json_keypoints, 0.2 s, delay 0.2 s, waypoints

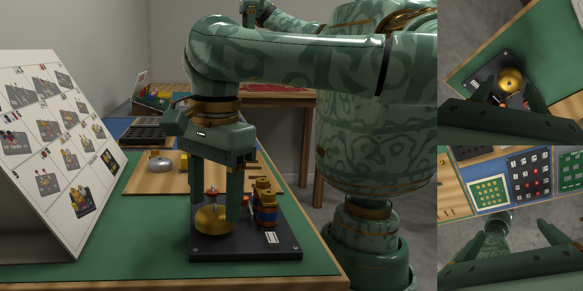R 332 -245 302, 0 0 -100, 0 -100 0, 110. L 465 436 52, 0 0 -100, 64 -77 0, 65. Base. Camera 488 893 266, -6 -96 -27, -100 6 1
{"right": {"points": [331.7, -244.6, 422.2, 331.6, -179.6, 302.2, 331.6, -309.6, 302.2]}, "left": {"points": [465.8, 436.2, 171.9, 492.9, 403.2, 51.9, 438.0, 468.4, 51.8]}, "base": [0.0, 0.0, 0.000]}

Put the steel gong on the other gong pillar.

{"right": {"points": [331.4, -244.7, 422.3, 331.3, -179.7, 302.3, 331.3, -309.7, 302.3]}, "left": {"points": [482.2, 385.5, 201.9, 511.1, 349.8, 82.2, 454.0, 419.6, 81.5]}, "base": [-0.2, 0.2, 0.000]}
